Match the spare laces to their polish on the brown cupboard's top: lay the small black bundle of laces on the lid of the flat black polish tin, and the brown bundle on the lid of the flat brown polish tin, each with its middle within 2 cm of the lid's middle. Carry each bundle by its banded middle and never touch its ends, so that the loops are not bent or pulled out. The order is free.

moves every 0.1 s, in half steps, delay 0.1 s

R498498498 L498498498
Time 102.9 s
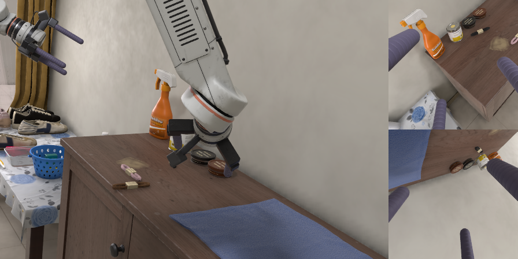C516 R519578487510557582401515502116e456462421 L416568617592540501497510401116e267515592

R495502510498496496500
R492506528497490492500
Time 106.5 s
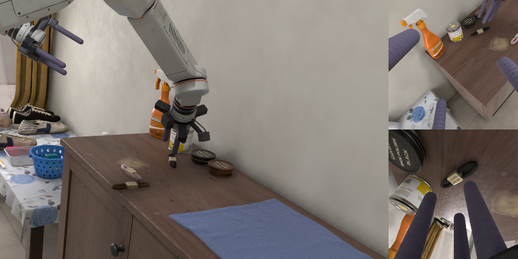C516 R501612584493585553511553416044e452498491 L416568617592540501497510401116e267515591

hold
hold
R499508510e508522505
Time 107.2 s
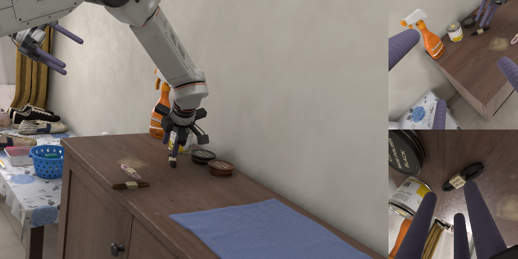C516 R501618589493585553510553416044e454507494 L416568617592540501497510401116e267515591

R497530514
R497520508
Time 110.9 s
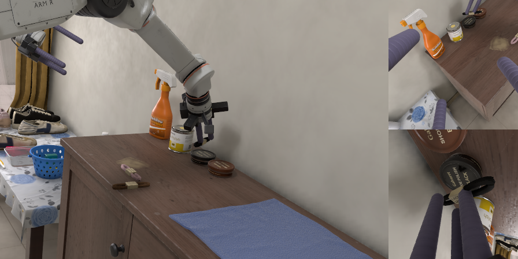C516 R524611597524584548462553424025e451516499 L416568617592540501497510401116e267515591

R507528515
R501520508
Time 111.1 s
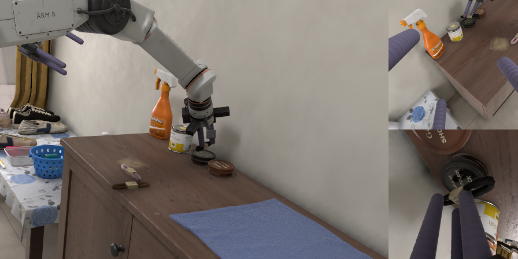C516 R525614600524584548462554425025e452522500 L416568617592540501497510401116e267515591

R500512502502500498515
R500506498
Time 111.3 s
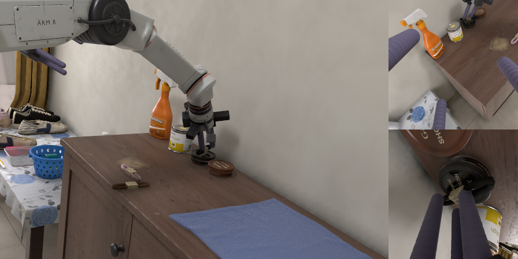C516 R526617601524584548462554425025e452524500 L416568617592540501497510401116e267515591

R500502496500500500500
hold
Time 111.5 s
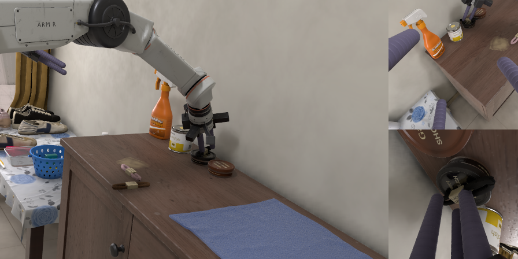C516 R526617601524584549462555425040e452525500 L416568617592540501497510401116e267515591

hold
hold
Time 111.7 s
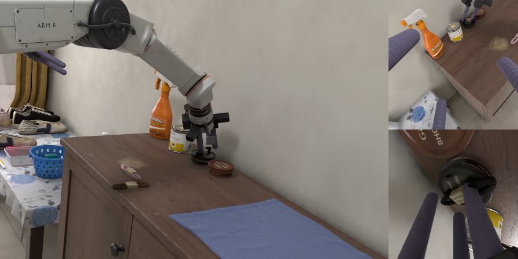C516 R526617601524584549462554425040e452525500 L416568617592540501497510401116e267515591

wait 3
R496500496
hold
hold
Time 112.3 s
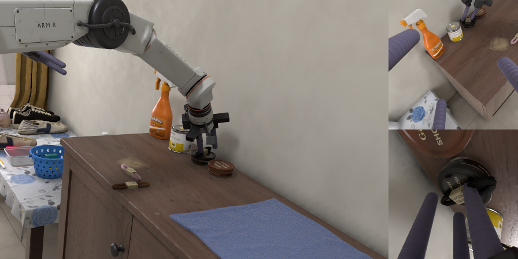C516 R526618601524584549462554425040e452525500 L416568617592540501497510401116e267515591

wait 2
Le504490502
hold
